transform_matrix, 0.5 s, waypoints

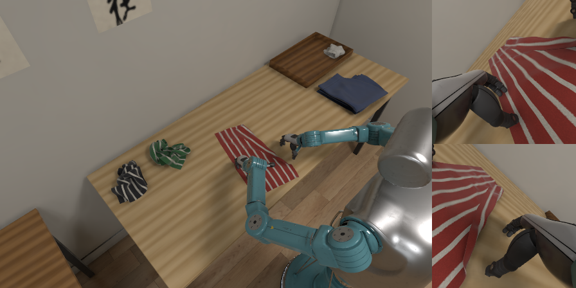R 545 -179 25, 0 0 -100, 97 -25 0, 82, tips 15 -2 124, 21 96 125, 4 95 125. L 607 71 15, 0 0 -100, -97 24 0, 56, tips 15 -12 124, 21 -83 125, 4 -83 125. Base. Camera 78 685 1223, 48 -40 -78, -66 -75 -2
right matrix: 0.247 0.969 0.000 0.545 0.969 -0.247 -0.005 -0.179 -0.005 0.001 -1.000 0.025; gripper: 0.082; thumb: 0.015 -0.002 0.124; index: 0.021 0.096 0.125; middle: 0.004 0.095 0.125
left matrix: -0.238 -0.971 0.003 0.607 -0.971 0.238 -0.001 0.071 0.001 -0.003 -1.000 0.015; gripper: 0.056; thumb: 0.015 -0.012 0.124; index: 0.021 -0.083 0.125; middle: 0.004 -0.083 0.125
base: 0.000 0.000 0.000

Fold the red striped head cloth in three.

right matrix: 0.140 0.990 0.002 0.579 0.989 -0.140 0.038 -0.146 0.038 -0.003 -0.999 0.049; gripper: 0.094; thumb: 0.015 -0.007 0.124; index: 0.021 0.101 0.125; middle: 0.004 0.101 0.125
left matrix: -0.237 -0.972 -0.005 0.606 -0.972 0.237 0.001 0.072 0.001 0.005 -1.000 0.011; gripper: 0.058; index: 0.021 -0.082 0.125; middle: 0.004 -0.086 0.126
